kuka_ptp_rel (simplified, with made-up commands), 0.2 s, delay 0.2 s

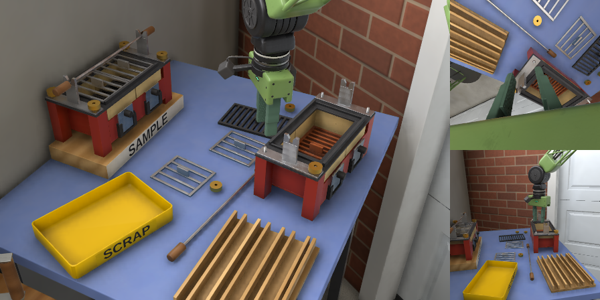R joints -2 33 100 0 47 97, 844 31 197, 1 0 -100, 100 -8 1, 38. Torso joints 560. Base. Camera 65 416 797, 74 -29 -60, -35 -94 1

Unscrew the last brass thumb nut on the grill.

PTP_REL {A1 1.69, A2 -1.23, A3 2.59, A4 0.29, A5 -1.29, A6 14.91}
